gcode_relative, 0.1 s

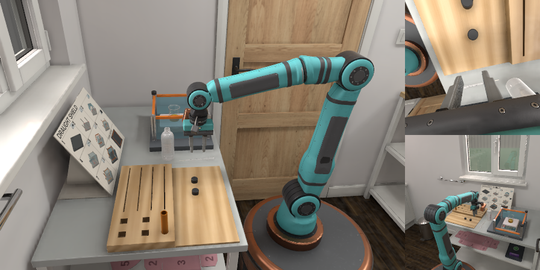R 491 187 914, 0 -1 -100, 90 43 0, 36. Base. Camera 154 1159 1572, 27 -82 -50, -95 -33 2

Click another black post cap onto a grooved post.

G91 G1 X-3.6 Y12.0 Z-4.5
